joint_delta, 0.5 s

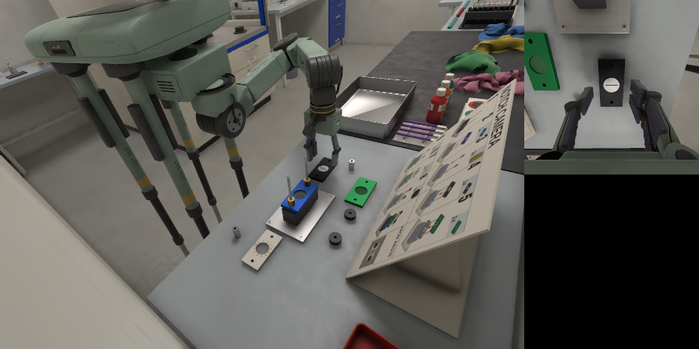R joints -83 100 70 139 68 96 40, 514 60 54, 0 0 -100, -99 15 0, 59. Torso joints 611. Base. Camera 722 -529 532, -46 62 -64, 86 48 -16

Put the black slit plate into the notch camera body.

R498479554520554477495500 B500500500
